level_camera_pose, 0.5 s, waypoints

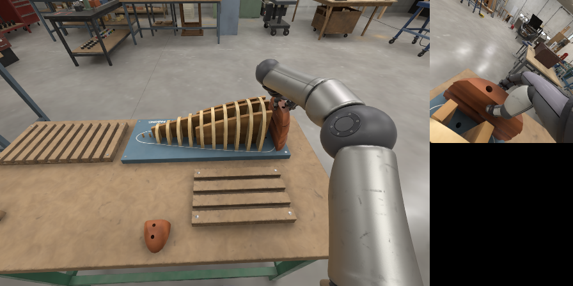R 254 376 543, 5 96 27, 100 -7 5, 36, tips 13 12 104, 20 61 105, 5 62 105, -8 36 47. Base. Camera 534, 0 72 69, 100 0 0
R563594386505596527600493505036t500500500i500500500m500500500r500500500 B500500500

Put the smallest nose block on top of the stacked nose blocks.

R563595386505596528600493505045t500495500i500505500m500505500r500499501
